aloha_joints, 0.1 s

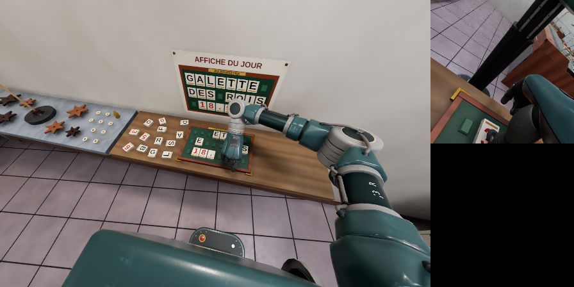R joints 74 20 -92 82 114 -100 -116, 405 -7 923, -10 -1 -99, -99 0 10, 31, tips 16 16 124, 15 79 125, 6 44 74, -10 40 66, -21 39 60. Torso joints 756. Base. Camera 120 13 1467, 56 12 -82, 21 -98 0
[1.289, 0.349, -1.612, 1.438, 1.988, -1.749, -2.022, 0.32, 0.016, 0.016, 0.124, 0.015, 0.079, 0.125, 0.006, 0.044, 0.074, -0.010, 0.040, 0.066, -0.021, 0.039, 0.060, 0.756, 0.000, 0.000, 0.000]

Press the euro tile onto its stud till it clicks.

[1.292, 0.348, -1.593, 1.426, 2.030, -1.793, -2.016, 0.35, 0.013, 0.014, 0.125, 0.015, 0.078, 0.125, 0.006, 0.044, 0.074, -0.010, 0.041, 0.066, -0.021, 0.039, 0.060, 0.755, 0.000, 0.000, 0.000]
